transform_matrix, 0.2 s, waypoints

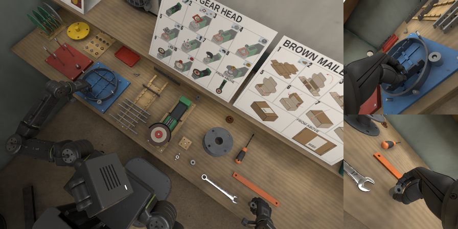R 330 -552 53, 0 0 -100, 100 8 0, 17, tips 13 23 105, 20 54 105, 5 52 105, -8 36 47, -18 35 42. L 328 500 59, 5 2 -100, -100 7 -4, 0, tips 12 -34 104, 21 -45 105, 5 -45 105, -9 -36 47, -18 -35 43. Base. Camera 190 -158 1013, 29 18 -94, 57 -82 2
right matrix: -0.077 0.997 0.001 0.330 0.997 0.077 0.001 -0.552 0.001 0.001 -1.000 0.053; gripper: 0.017; thumb: 0.013 0.023 0.105; index: 0.020 0.054 0.105; middle: 0.005 0.052 0.105; ring: -0.008 0.036 0.047; little: -0.018 0.035 0.042
left matrix: -0.067 -0.997 0.046 0.328 -0.997 0.068 0.019 0.500 -0.022 -0.044 -0.999 0.059; gripper: 0.000; thumb: 0.012 -0.034 0.104; index: 0.021 -0.045 0.105; middle: 0.005 -0.045 0.105; ring: -0.009 -0.036 0.047; little: -0.018 -0.035 0.043
base: 0.000 0.000 0.000

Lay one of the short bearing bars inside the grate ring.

right matrix: -0.077 0.997 0.000 0.330 0.997 0.077 0.002 -0.552 0.002 0.000 -1.000 0.053; gripper: 0.002; thumb: 0.016 0.044 0.098; index: 0.019 0.043 0.102; middle: 0.005 0.043 0.101
left matrix: -0.067 -0.997 0.047 0.324 -0.997 0.068 0.020 0.499 -0.023 -0.045 -0.999 0.051; thumb: 0.018 -0.071 0.080; index: 0.016 -0.026 0.094; middle: 0.004 -0.024 0.091
